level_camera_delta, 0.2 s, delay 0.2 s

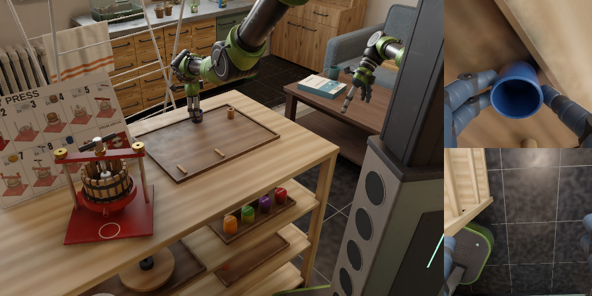R 516 653 1254, -3 100 4, 77 -1 64, 126, tips 0 -75 146, 12 74 147, -12 74 147. L -102 678 1231, 10 99 -3, 7 2 100, 41, tips 0 29 145, 12 -29 147, -12 -29 147. Base. Camera 718, 0 56 83, 100 0 0

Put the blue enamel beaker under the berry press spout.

R500500500500500500500 L499462497505500502485t500489498i500508498m500510498 B500500500
